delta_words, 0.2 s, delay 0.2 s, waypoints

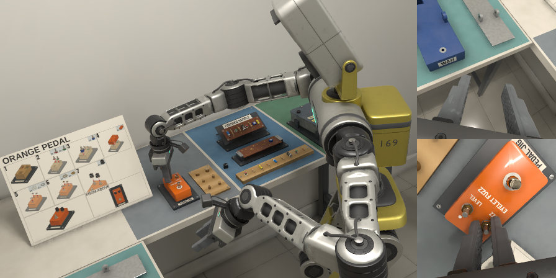R -267 922 1246, 0 100 0, -12 0 -99, 12. L -135 820 830, -72 68 14, 19 0 98, 39. Base. Camera 982, -7 53 84, 99 14 0

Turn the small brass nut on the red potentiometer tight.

R down 1 cw 28 close 3 L tipaway 0 B500500500
